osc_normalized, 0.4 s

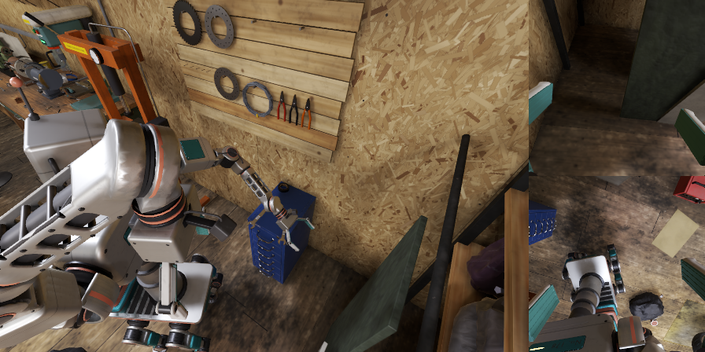R 453 -289 1444, 0 0 -100, 0 -100 0, 144. L 751 234 721, 70 -41 -58, -55 -83 -8, 144. Camera 609 -486 1879, -7 72 -69, 100 7 -3

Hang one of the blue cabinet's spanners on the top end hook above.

[0.000, 0.000, 0.000, 0.000, 0.000, 0.000, -1.00, 0.001, 0.234, -0.120, 0.028, 0.286, 0.455, -1.00]
